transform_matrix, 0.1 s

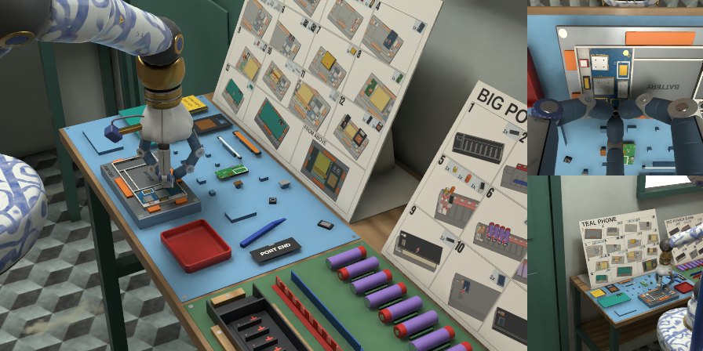R 422 -76 43, 1 0 -100, 50 86 1, 8, tips 0 -11 133, 11 6 133, -10 6 133. Base. Camera 40 -1073 717, 42 74 -53, 87 -49 0
matrix: -0.865 0.502 0.007 0.422 0.502 0.865 0.003 -0.076 -0.005 0.006 -1.000 0.043; gripper: 0.008; thumb: 0.000 -0.011 0.133; index: 0.011 0.006 0.133; middle: -0.010 0.006 0.133
base: 0.000 0.000 0.000

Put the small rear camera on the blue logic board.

matrix: -0.865 0.502 0.004 0.421 0.502 0.865 0.002 -0.076 -0.002 0.003 -1.000 0.040; gripper: 0.000; thumb: 0.000 -0.008 0.130; index: 0.006 0.003 0.130; middle: -0.005 0.003 0.129
